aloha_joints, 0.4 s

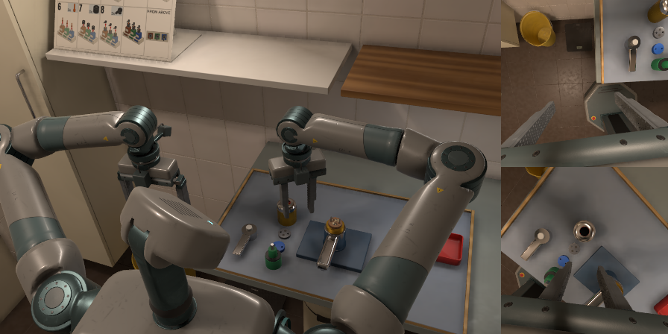R joints 107 28 -92 108 -74 91 -129, 541 -83 121, 1 0 -100, 49 -87 0, 54. L joints 113 51 -81 133 -62 99 -95, 401 228 175, 0 0 -100, 0 -100 0, 128. Torso joints 566. Camera -311 -288 965, 73 28 -62, 29 -95 -8
[1.964, 0.894, -1.422, 2.320, -1.076, 1.725, -1.658, 1.00, 1.873, 0.488, -1.609, 1.891, -1.296, 1.580, -2.247, 0.42, 0.566]

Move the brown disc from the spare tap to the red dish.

[1.963, 0.894, -1.423, 2.319, -1.077, 1.726, -1.659, 1.00, 1.903, 0.683, -1.599, 1.966, -1.270, 1.637, -2.359, 0.42, 0.566]
